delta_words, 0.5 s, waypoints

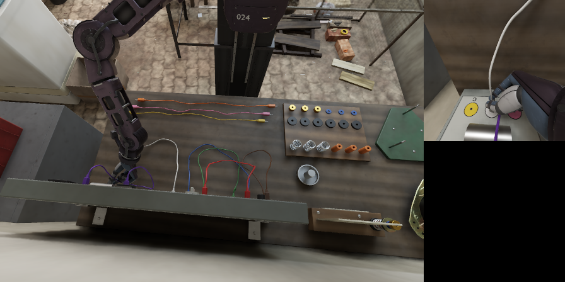R -357 676 113, -71 17 -68, 26 97 -2, 0, tips 13 31 104, 14 45 106, 5 37 56, -8 35 50, -18 34 45. Base. Camera 739, -2 93 36, 100 3 0

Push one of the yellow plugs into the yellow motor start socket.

R right 28 up 17 away 59 tipnear 6 cw 8 tipright 4 open 11t499492500i499511500m500500505r500500504l501498504 B500500500
